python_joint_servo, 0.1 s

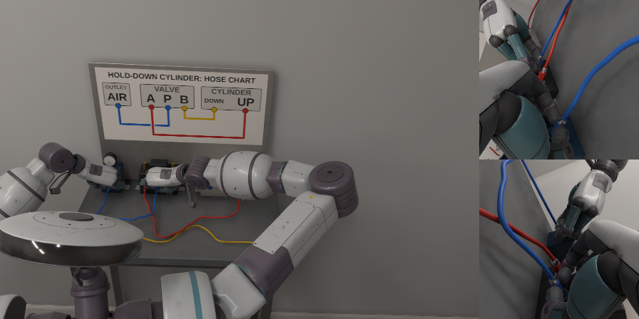R joints -24 124 53 114 77 -10 -17, 806 -155 43, 64 9 -76, 18 95 27, 2, tips 32 41 135, 28 71 136, 9 55 79. L joints 102 32 -50 97 80 -67 -63, 843 7 37, 59 -14 -80, 23 97 0, 0, tips 29 -43 134, 28 -70 135, 9 -56 79. Torso joints 268. Camera -467 -138 995, 81 -20 -55, -21 -98 5
right.servo_j([-0.419, 2.156, 0.918, 1.981, 1.347, -0.178, -0.291])
right.gripper.move(0.002)
right.move_thumb(0.032, 0.041, 0.135)
right.move_index(0.028, 0.071, 0.136)
right.move_middle(0.009, 0.055, 0.079)
left.servo_j([1.773, 0.565, -0.875, 1.700, 1.399, -1.172, -1.096])
left.gripper.move(0.000)
left.move_thumb(0.029, -0.043, 0.134)
left.move_index(0.028, -0.070, 0.135)
left.move_middle(0.009, -0.056, 0.079)
torso.move(0.268)

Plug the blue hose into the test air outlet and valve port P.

right.servo_j([-0.423, 2.160, 0.920, 1.978, 1.346, -0.183, -0.284])
right.move_thumb(0.031, 0.041, 0.135)
right.move_index(0.028, 0.072, 0.135)
right.move_middle(0.009, 0.056, 0.080)
left.servo_j([1.775, 0.556, -0.876, 1.675, 1.395, -1.167, -1.109])
left.move_thumb(0.028, -0.073, 0.115)
left.move_index(0.033, -0.044, 0.117)
left.move_middle(0.009, -0.056, 0.078)
